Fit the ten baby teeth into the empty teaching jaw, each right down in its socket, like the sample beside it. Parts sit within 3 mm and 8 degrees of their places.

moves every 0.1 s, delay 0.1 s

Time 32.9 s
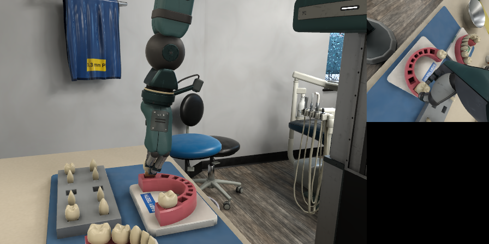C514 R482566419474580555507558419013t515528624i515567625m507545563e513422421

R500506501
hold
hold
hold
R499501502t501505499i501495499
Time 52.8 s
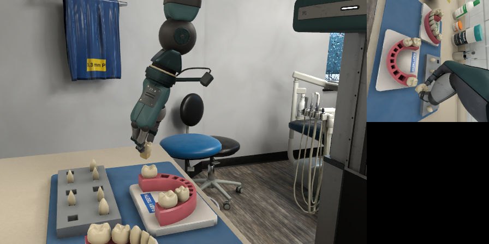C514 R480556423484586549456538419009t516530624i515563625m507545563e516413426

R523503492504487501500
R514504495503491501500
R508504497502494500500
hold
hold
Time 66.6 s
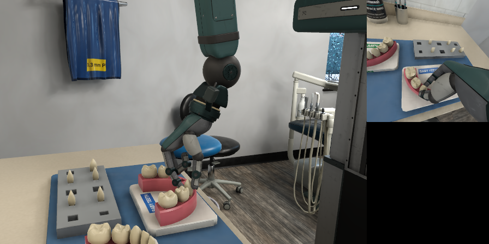C514 R500571402519589459410533530005t516532624i516559625m507545563e513427416

Rt500506499i501495499
Rt499500500i500499500
Rt500498500i500502500
Rt500496500i499504500
Rt500496500i499505500
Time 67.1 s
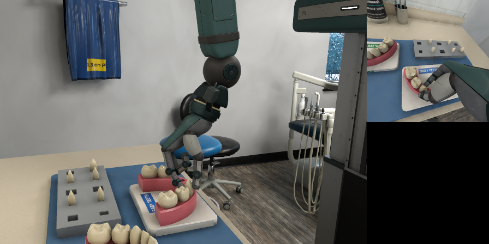C514 R500571402519589459410533530008t516530625i516561626m507545563e513427416

hold
Rt501500500i500504500
Ri500504500
Ri500504500
Rt500500499m500499504
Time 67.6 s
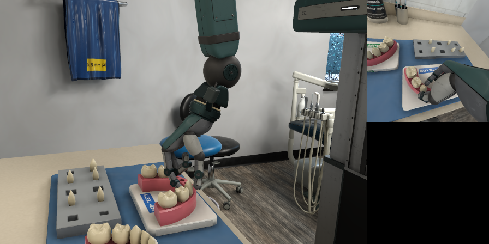C514 R501571402519589459410533530013t517528625i515565625m507545562e513427416

R500499500500500500500t499500499m500498507
R500498500t499500500m500499508
R499493500m500498504
R498487501m500500502
R493483505502496501500m500500502
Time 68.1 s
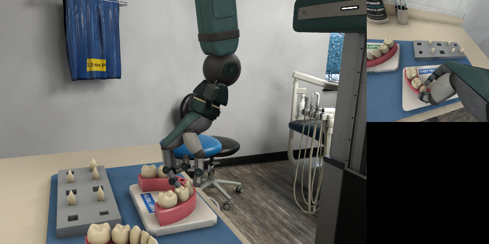C514 R500569402519589459410533530012t516528624i515567625m507542570e513426416

R482485512506491502500
R471489520509488503500m499500502
R463492526510486503500m499501502
R458495529511485503500
R456497531511485503500
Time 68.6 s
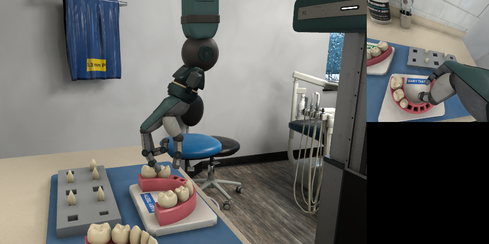C514 R488563411522594475405526517012t516528624i515567625m506543573e513419424

R456499532511485503500
R455501533511485503500
R455502533511485502500
R455503533510485502500
R456504532510485502500
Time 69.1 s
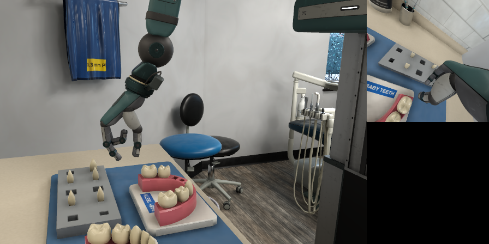C514 R465563428522598499402521494013t516528624i515567625m506543574e510422436

R456506532510484502500
R461507529510485501500
R468508524508486501500
R478507516506489501500
R488506510504492501500
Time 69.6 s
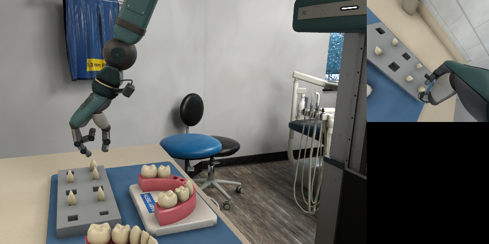C514 R445567443518596520406523473013t516528624i515567625m506543574e507432444

R495504505502496501500
R498502502
hold
R500500500
hold
hold
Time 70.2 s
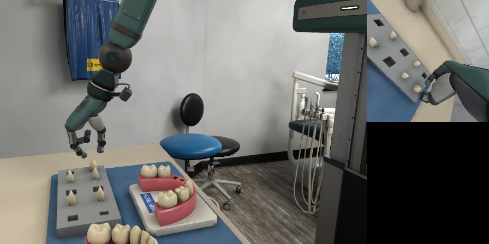C514 R443568445516596523408523469013t516528624i515567625m506543574e506435445

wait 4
R500505500
R500510500
R500514500
R500515500
R500513500
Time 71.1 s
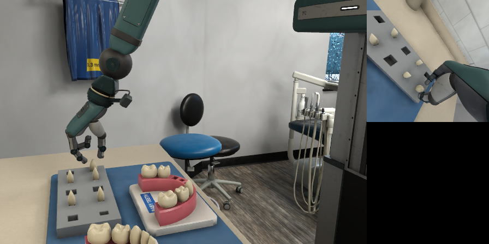C514 R443572445516596523408523469013t516528624i515567625m506543574e506439445

R500510500
R500506500
R500504500
hold
hold
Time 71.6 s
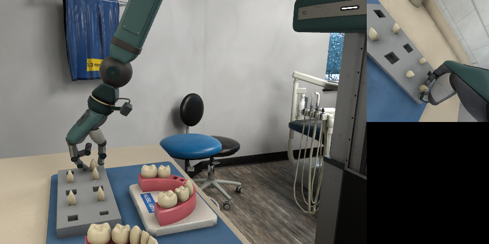C514 R442576445516596523408523469012t516528624i516567625m506543574e505443445

hold
Rt499505500i499497500
Ri500497500
Rt500505500i500496500
Rt500505500i500496500
Rt500499500i500496500
Rt500501500i500499500
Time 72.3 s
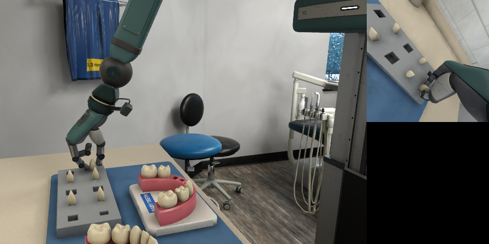C514 R443576445516596523408523469006t515533625i515563625m506543574e505443445

Rt500505498i500497499
Rt501510497i501494498m500500497
Rt501512496i501491497
Rt501510497m500500497
Rm500500497
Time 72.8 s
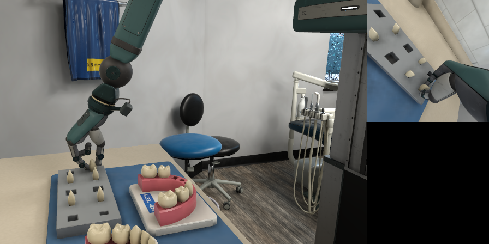C514 R443576445516596523408523469004t515534624i515562625m506544572e505443445

Rm500500497
Rm500500497
hold
R500499500m500500497
R500498500
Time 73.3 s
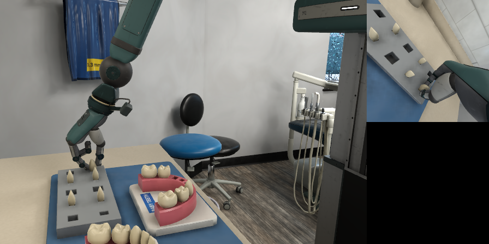C514 R442576445516596523408523469004t515534624i515562625m506544567e505443445

R500495500m500500497
R500492500
R503487499501498500500
R507481496502496500500m500501498
R516477491503492500500
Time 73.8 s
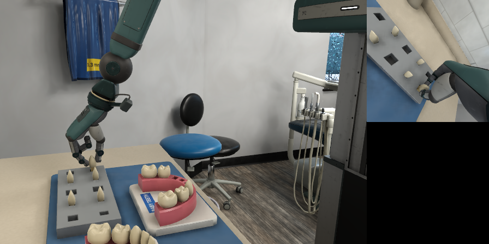C514 R443573445515596524408523468004t515534624i515562625m506544564e505440445

R528478485504488501500
R539482481505486501500
R543484478505485501500
R544486478504485501500
R544487477504485501500
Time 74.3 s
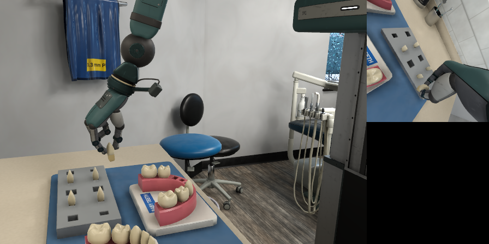C514 R457563437507594533416524451004t515534624i515562625m506545562e509424440

R545489477504485501500
R545490477504485501500
R545492477504485501500
R545494477504484501500
R541497479503485501500
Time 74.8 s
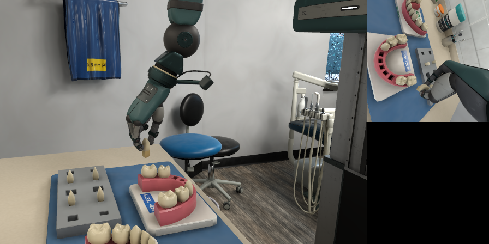C514 R480557426494592540431525432004t515534624i515562625m506545562e515413430

R534499483503487501500
R524503488502490501500
R514505492502493501500
R506505496501496500500
R502503498
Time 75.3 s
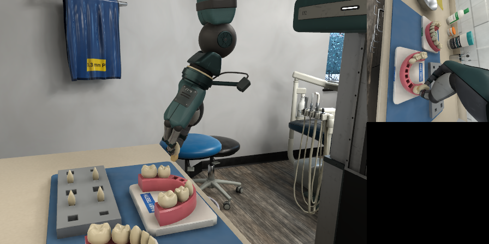C514 R495557419483589542446528420004t515534624i515562625m506545562e517412422

hold
hold
hold
hold
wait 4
R500503501500498503500
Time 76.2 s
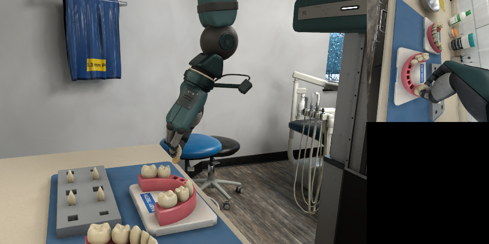C514 R495557418483589542448528420004t515534624i515562625m506545562e517413421

R501507501500497505500
R502513501500498504500
R501515500
R500514500
R500512500
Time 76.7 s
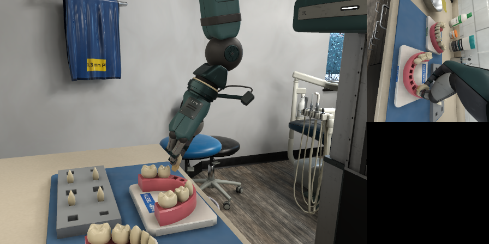C514 R495563418477588542449525418004t515534624i515562625m506545562e515419420

R500510501
R500508501
R500506500
R500505500
R500503500i502490497
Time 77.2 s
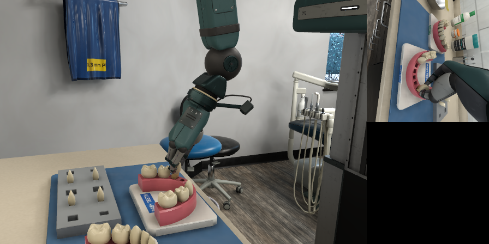C514 R495567419478588542448526418004t515534624i515562625m506545562e513424420

hold
hold
R500501501
R499503501
R499504502
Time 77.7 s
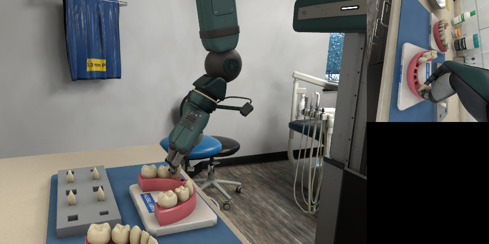C514 R495568419477588542448526418004t515534624i516562625m506545562e513425420

R499504502
R499504502
R499505502500500500500
R500505502
R500504502
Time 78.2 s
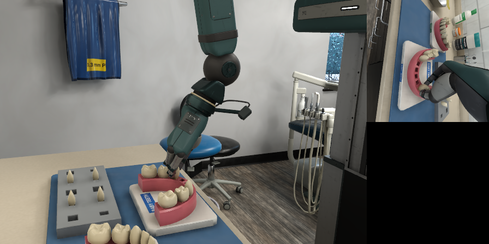C514 R494570420477588542448526418004t515534624i516562625m506545562e512426421

hold
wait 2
Rt501505499i501495499
Rt500501500i500499500
Rt500498500i500502500
Rt500497500i500503500
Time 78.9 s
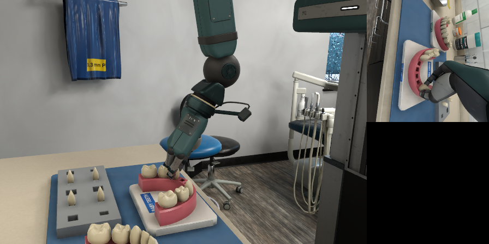C514 R494571420477588542448526418005t515533624i516562625m506545562e512427421

R500500501
hold
Rt500497500m500499505
Rm500498507
R500499500i499501500m500499509
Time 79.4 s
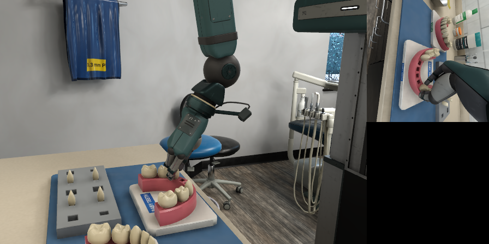C514 R495571420477588542448526419010t515530624i516565625m506544563e511427421

R500498500
R500493500m500501504
R499486500m500500502
R495479499499502499500t500499500m500500502
R486473496497507498500
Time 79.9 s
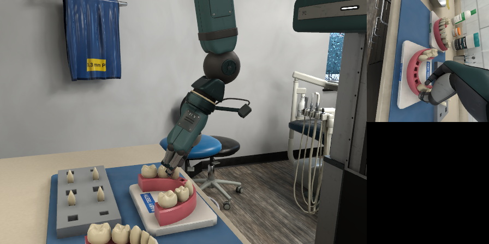C514 R494568420477588542448526419012t515528624i515567625m506543573e512424421

R476474492494511497500
R467481489493514497500
R461490487492515496500
R458496486492516496500
R457501485492515496500
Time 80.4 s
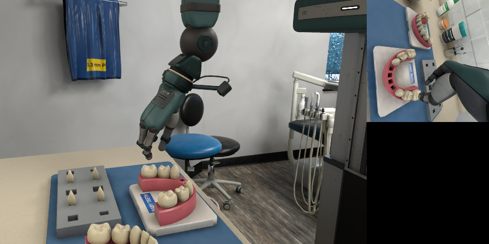C514 R482557415489592537434521428013t515527624i515567625m506543574e516414423

R457504485492515496500
R458507485492515496500
R458509485492515497500
R459511485492516497500
R460513486492516497500
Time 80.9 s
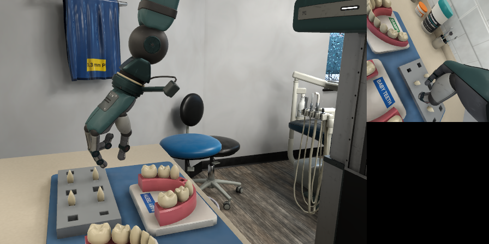C514 R460560408505597525418518446013t515527624i515567625m506543574e513422423

R465514488493514497500
R471514490494513498500
R480511493495510499500
R489508496497507499500
R495505499498504500500
